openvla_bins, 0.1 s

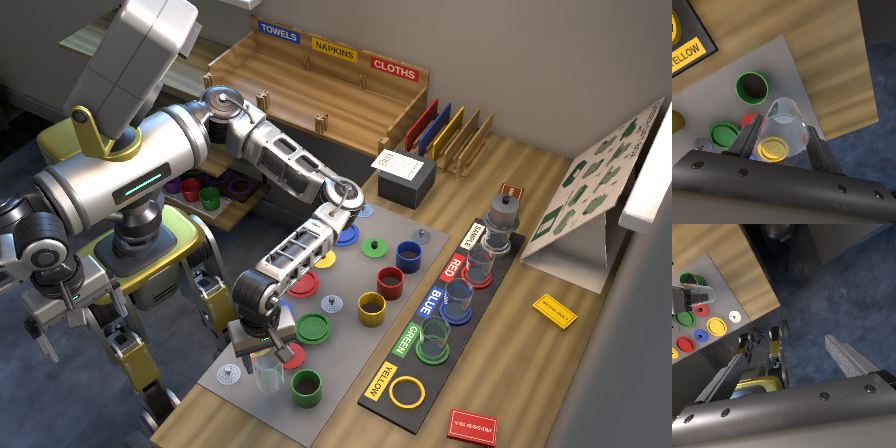R -388 166 1037, 2 69 73, -72 51 -47, 110. L -128 254 1241, 2 69 73, -94 26 -22, 59. Base. Camera 1209, -2 -69 -73

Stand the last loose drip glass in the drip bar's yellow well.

128 128 128 128 128 128 255 144 122 121 128 128 128 123 128 128 128
